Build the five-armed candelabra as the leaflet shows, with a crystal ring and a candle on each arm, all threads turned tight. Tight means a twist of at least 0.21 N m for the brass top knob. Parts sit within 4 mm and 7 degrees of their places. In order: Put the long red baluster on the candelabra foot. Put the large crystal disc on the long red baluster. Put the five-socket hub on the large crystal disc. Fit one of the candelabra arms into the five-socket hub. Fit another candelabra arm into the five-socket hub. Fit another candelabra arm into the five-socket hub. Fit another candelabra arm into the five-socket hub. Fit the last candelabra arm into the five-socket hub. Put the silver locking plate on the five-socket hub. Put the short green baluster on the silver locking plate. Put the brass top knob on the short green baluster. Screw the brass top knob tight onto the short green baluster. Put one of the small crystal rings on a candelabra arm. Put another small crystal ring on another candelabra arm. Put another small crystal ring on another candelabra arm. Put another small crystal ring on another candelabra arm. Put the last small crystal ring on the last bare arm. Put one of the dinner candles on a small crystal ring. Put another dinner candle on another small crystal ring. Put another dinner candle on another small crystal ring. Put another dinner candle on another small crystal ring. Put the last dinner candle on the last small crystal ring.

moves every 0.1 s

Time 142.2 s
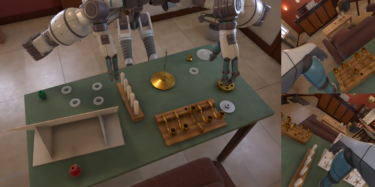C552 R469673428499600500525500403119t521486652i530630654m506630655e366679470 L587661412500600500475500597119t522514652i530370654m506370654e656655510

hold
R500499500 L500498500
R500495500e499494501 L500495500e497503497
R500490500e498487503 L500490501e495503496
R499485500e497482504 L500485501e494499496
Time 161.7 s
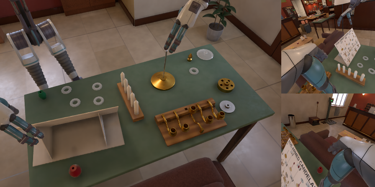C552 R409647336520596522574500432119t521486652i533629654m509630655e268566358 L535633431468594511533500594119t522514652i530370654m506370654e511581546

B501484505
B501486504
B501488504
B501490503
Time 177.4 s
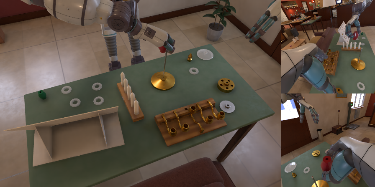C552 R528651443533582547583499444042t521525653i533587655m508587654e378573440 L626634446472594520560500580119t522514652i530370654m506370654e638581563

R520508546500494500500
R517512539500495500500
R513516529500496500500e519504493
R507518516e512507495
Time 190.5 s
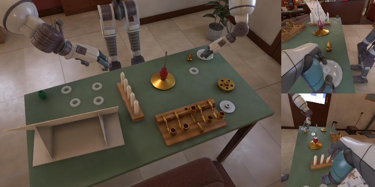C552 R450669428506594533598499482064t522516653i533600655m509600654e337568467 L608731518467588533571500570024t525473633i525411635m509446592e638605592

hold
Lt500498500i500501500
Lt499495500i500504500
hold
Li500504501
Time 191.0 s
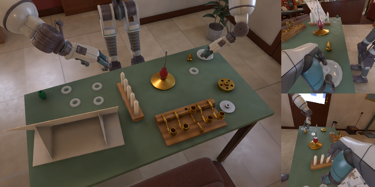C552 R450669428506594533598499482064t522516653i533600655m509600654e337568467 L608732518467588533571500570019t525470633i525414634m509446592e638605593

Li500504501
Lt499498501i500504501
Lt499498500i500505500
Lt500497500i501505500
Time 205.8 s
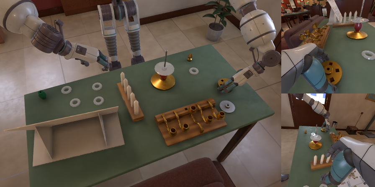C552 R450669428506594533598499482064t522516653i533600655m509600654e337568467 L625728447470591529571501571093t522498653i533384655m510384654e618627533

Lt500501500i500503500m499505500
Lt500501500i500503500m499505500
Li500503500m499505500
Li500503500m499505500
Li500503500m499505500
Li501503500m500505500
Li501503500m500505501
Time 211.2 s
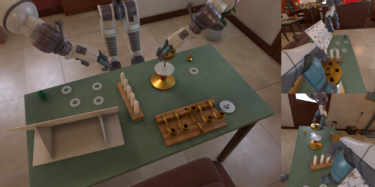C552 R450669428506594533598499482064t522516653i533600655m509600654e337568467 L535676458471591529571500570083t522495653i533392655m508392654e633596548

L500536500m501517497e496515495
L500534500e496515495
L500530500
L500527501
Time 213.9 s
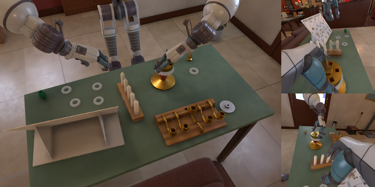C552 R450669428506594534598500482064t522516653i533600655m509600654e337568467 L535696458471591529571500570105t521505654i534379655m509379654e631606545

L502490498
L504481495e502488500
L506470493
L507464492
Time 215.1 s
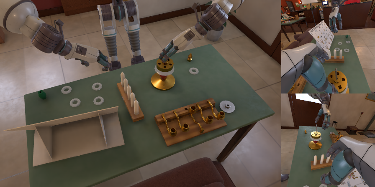C552 R450669428506594534598500482064t522516653i533600655m509600654e337568467 L540672453471591529571500570105t521505654i534379655m509379654e633595547

L504502494500497498500t500498500i500503500m500504500
L509505487499494497500t500495500i500507500m500507500
L513508479499490496500t500492500i500509500m500510500
L516511474499488495500t500490500i500510500m500510500
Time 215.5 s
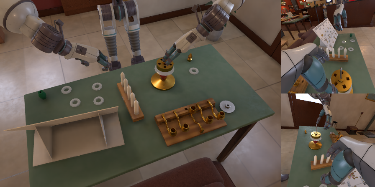C552 R450669428506594533598499482064t522516653i533600655m509600654e337568467 L544674448472592526565498576093t521499654i534386655m509386654e633595546

L520512469499486494500t500490500i500510500m500511500e497493490
L522514466499484494500t500491500i500511500m500511500e496491488
L522514464498483493500t500491500i500511500m500511500e494491486
L522514464498483493500t500491500i500511500m500510500e493491484
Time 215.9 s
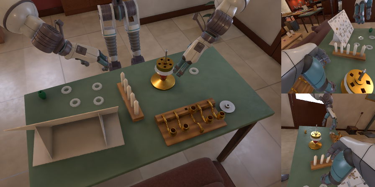C552 R450669428506594533598500482064t522516653i533600655m509600654e337568467 L553680434475595520547494588067t521488654i534400655m509400654e631592540

L522514463498483493500t500492500i500506500m500505500e492491482
L523515464498483492500t500491500i500505500m500505500e491493480
L522515463498483492500t500500499i500502500m500502500e490494479
L523514463497483492500t501490498i500508499m500508498e488495477
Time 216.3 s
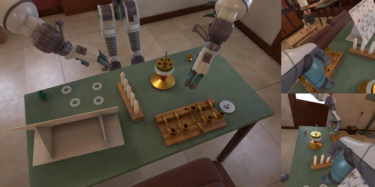C552 R450669428506594533598500482064t522516653i533600655m509600654e337568467 L562686418480597513523491597050t521478654i534408655m509408654e627589532

L522515463498483492500t500499500i500502500m500502500e487498476
L522514463498483492500t500497500e485502476
L522515463498483492500t500492499i500503500m500503500e484506475
L522514462497483492500t500499500i500499500m500499500e482507475
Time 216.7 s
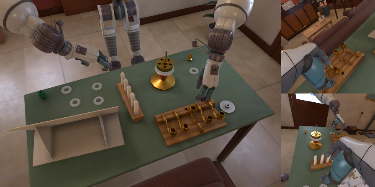C552 R450669428506594533598499482064t522516653i533600655m509600654e337568467 L572692403487599508498492600042t522473653i534411655m509411654e621590522

L521515464498483493500e481510474
L521514465498484493500e480511475
L518512469498486493500e480510477
L515510474498488494500e482509480
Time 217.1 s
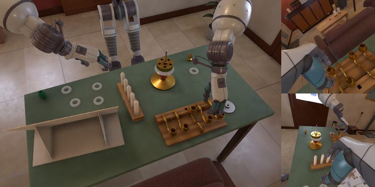C552 R450669428506594533598500482064t522516653i533600655m509600654e337568467 L581698389495600504475495597044t522474653i534410655m509410654e613594511

L511507481499491495500
L508506487499493496500
L504503493
hold
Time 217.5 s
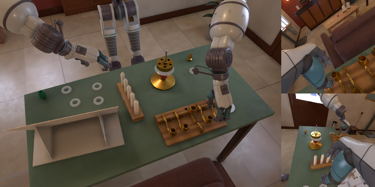C552 R450669428506594533598500482064t522516653i533600655m509600654e337568467 L585700382499600503465497594044t522474653i534410655m509409654e609597506

hold
hold
L500508500
L500517499
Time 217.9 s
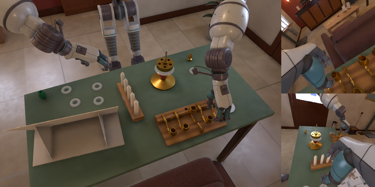C552 R450669428506594533598499482064t522516653i533600655m509600654e337568467 L585701382500600503465498594044t522474653i534410655m509409654e608597506

L499524499
L500523498e493512495
L500521499e493510496
L500516500e494509497
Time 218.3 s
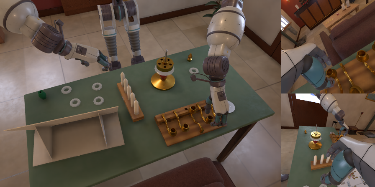C552 R450669428506594533598500482064t522516653i533600655m509600654e337568467 L585711382499600503465497594044t522474653i534410655m509409654e605603504

L500509500e497505499
hold
hold
hold
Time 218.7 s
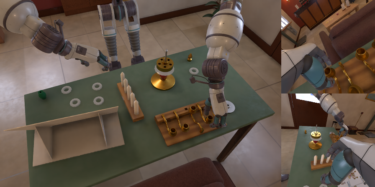C552 R450669428506594534598500482064t522516653i533600655m509600654e337568467 L585713382500600503465497594044t522474653i534410655m509409654e605604504

hold
hold
Lt500497500i500504500m500503500
Lt500496500i500505500m500504500
Lt500496500i500505500m500504500
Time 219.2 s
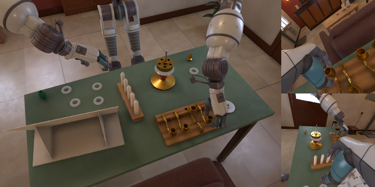C552 R450669428506594533598500482064t522516653i533600655m509600654e337568467 L585713382500600503465497594039t522472653i534413655m509412654e605604504

Lt500496500i500505500m500504500
Lt500497500i500505500m500504500
Lt500497500i500505500m500504500
Lt499496500i500505500m500504500
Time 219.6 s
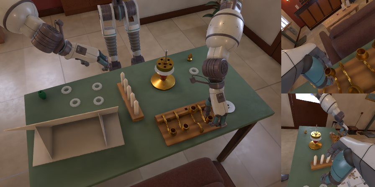C552 R450669428506594533598499482064t522516653i533600655m509600654e337568467 L585713382500600503465497594030t522468653i534419655m509417654e605604504

Li500505500m500504500
Lt500501500i500505500m500504500
L500500500i500505500m500504500
Li500501500m500504500
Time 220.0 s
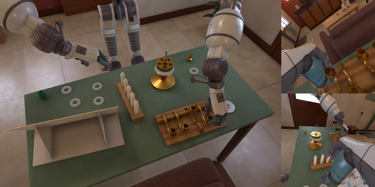C552 R450669428506594533598499482064t522516653i533600655m509600654e337568467 L585713382500600503465497594025t521468653i534424655m509422654e605604504

Lm500504500
Lm500504500
Lm500505500
Lt500498500i500502500m499500500
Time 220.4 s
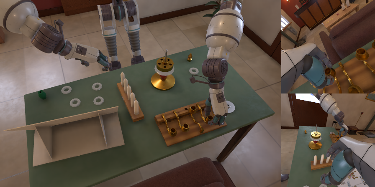C552 R450669428506594533598500482064t522516653i533600655m509600654e337568467 L585713382500600503465497594022t522468653i534425655m509426655e605604504

Lt501490498i499506498m500503498
Lt501483496i499509497m499506497
Lt501483496m500507497
L500500500501500501500i498509497
L500500499503500501500
L500498498505500501500
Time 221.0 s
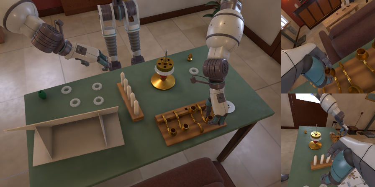C552 R450669428506594533598500482064t522516653i533600655m509600654e337568467 L585713382499600504465495594018t521465653i534425655m509427654e604604503

L500495498505500502500
L500490499504500502500
L500486499503500501500t502481495i499510497m499507497
L500484500t502479494i498511496m499508496
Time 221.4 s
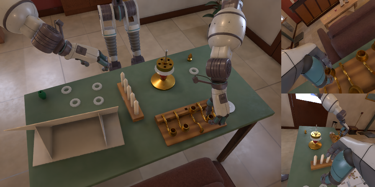C552 R450669428506594533598499482064t522516653i533600655m509600654e337568467 L585710382497599510466489593018t521465653i534426655m509428654e603602502

L500483501500500500500t502481495i498511497m499507497
L499486501t502480494i498512496m500508497
L500492500t502478493m500509496
Li498513495
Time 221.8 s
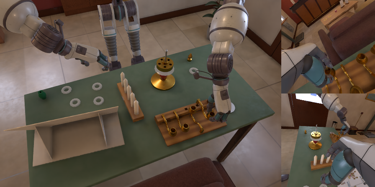C552 R450669428506594533598499482064t522516653i533600655m509600654e337568467 L585705382497599510466490593017t521465653i535426655m509428654e605600503

hold
hold
L499491502e502491500
L496482504500501500500
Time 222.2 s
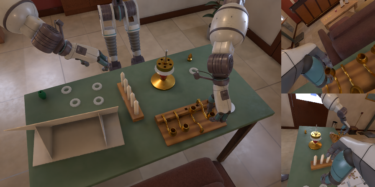C552 R450669428506594534598500482064t522516653i533600655m509600654e337568467 L585704382497599510466489593017t521465653i535426655m509428654e605599503

L489472508499502500500
L482470515499504500500
L476467520500506500500e515477513
L474463522500507500500e515475514
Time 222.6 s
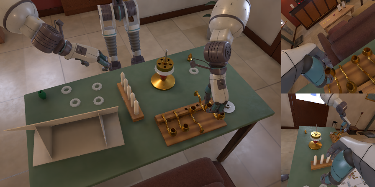C552 R450669428506594534598499482064t522516653i533600655m509600654e337568467 L579692387498600508471491595017t521465653i535426655m509428654e611591508

L471461522500507500500e513475514
L471462523500507500500e512477514
L470464524500508501500e511478514
L468467526500508501500e510481514
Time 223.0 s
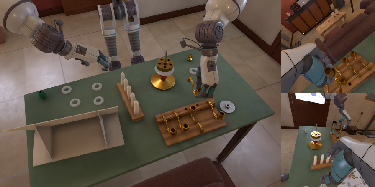C552 R450669428507594534598499482064t522516653i533600655m509600654e337568467 L566677397499600507481493598017t521464653i535426655m509428654e616581514

L465472528499509501500e509484513
L462479531499510500500e507488511
L461490533500510500500e506494508
L459496533500510501500e504498505
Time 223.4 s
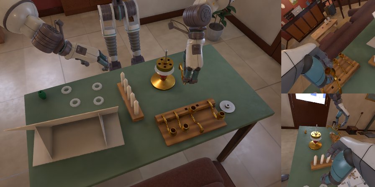C552 R450669428506594534598499482064t522516653i533600655m509600654e337568467 L551668409500600504494496600017t521464653i535426655m509428654e619576519

L460502533499510501500t503478494m500508497e503501503
L462505531499510501500e501503502
L469510526500508501500e500507500
L477514519500506501500e498509498
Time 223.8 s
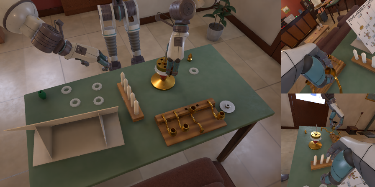C552 R450669428507594533598499482064t522516653i533600655m509600654e337568467 L536669421500600502507498600017t522465653i535426655m509428654e620577520

L487518511500504500500e498511497
L495515504e499509497
L499509501e499505498
hold
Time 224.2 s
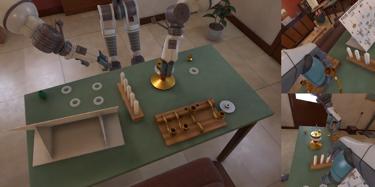C552 R450670428506594534598500482064t522516653i533600655m509600654e337568467 L532676424500600502511498599017t522465653i535426655m509428654e620582519

L500498499
hold
hold
hold
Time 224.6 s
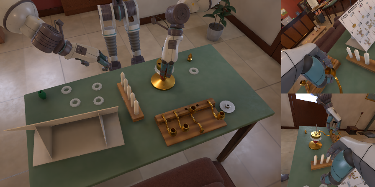C552 R450669428506594533598500482064t522516653i533600655m509600654e337568467 L532676424500600502511498599017t522465653i535426655m509428654e619581519

hold
L500499500
hold
hold
hold
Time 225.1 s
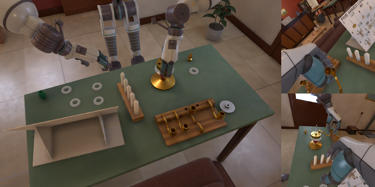C552 R450669428506594533598499482064t522516653i533600655m509600654e337568467 L532676424500600502511498599017t522465653i535426655m509428654e619581519

L501504500
L501508500500501499500
L501510500
L500508499500501499500
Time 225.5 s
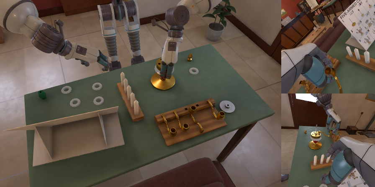C552 R450669428506594534598500482064t522516653i533600655m509600654e337568467 L532679424501600502512498599017t522465653i535426655m509428654e619583519

L501506499
L501503500
L499501501
L498501501
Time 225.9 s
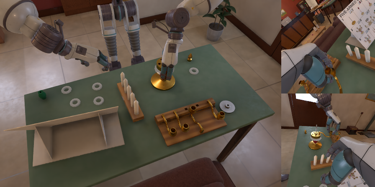C552 R450669428506594533598499482064t522516653i533600655m509600654e337568467 L533680424501600502512498599017t522465653i535426655m509428654e619584518

L499501500
L501501500
L501501500
L500502501
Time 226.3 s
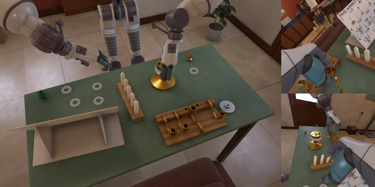C552 R450669428506594533598499482064t522516653i533600655m509600654e337568467 L533681424501600502512498599017t522465653i535426655m509428654e619585518

hold
L499501500
hold
hold
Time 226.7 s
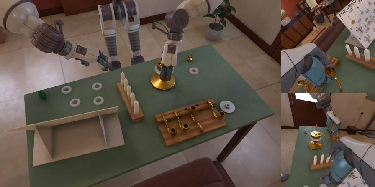C552 R450669428506594533598500482064t522516653i533600655m509600654e337568467 L532682424501600502512498599017t522465653i535426655m509428654e619585518

hold
L500503500
L500506500
L500508501500501500500e499502499
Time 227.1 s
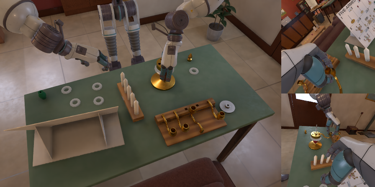C552 R450669428506594534598500482064t522516653i533600655m509600654e337568467 L532684424501600502512498599017t522465653i535426655m509428654e619586518

L500507500e499501499
L500504500e499501499
Le500501500
hold
hold
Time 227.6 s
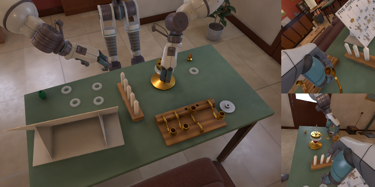C552 R450669428506594533598499482064t522516653i533600655m509600654e337568467 L532685424501600501513498599017t522465653i535426655m509428654e619587518

Lt501488497i498507498m500504498
Lt501500500i500501500m500501500
L500500500t500501500i500499500m500499500
hold
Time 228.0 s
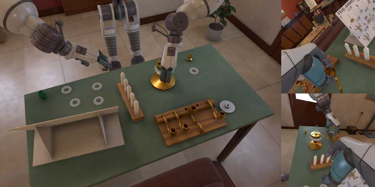C552 R450669428506594533598500482064t522516653i533600655m509600654e337568467 L532685424501600502513498599021t523467653i535424655m509427654e619587518

Lt500500499i500499500m500499500
Lm500499500
Lt500504500i500495500m500494500
Lt499508500i500489499m500486499
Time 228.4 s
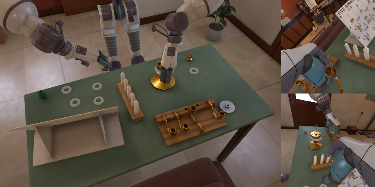C552 R450669428506594533598500482064t522516653i533600655m509600654e337568467 L532685424501600502513498599027t522469653i535420655m509422654e618587518

Lt499509500i500485498m499482499
Lt499506500i498490499m500489500
Li498496501m500497501
Lt500499501i499501501
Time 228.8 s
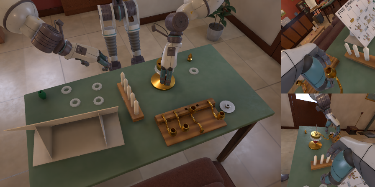C552 R450669428506594533598500482064t522516653i533600655m509600654e337568467 L532685424501600502513498599047t521476653i534408655m509409654e618587518

Lt500498500
Lt500498500
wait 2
L500495500
L500486500
L505478496499501500500
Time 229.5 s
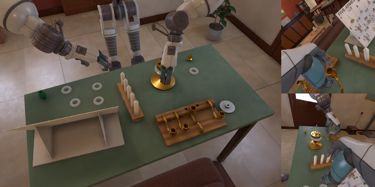C552 R450669428506594534598500482064t522516653i533600655m509600654e337568467 L532683424501600502513498599044t521474653i534410655m509410655e619585518

L512475490499503500500e504480505
L522477482500505500500
L532482474501507501500
L538493469501509501500
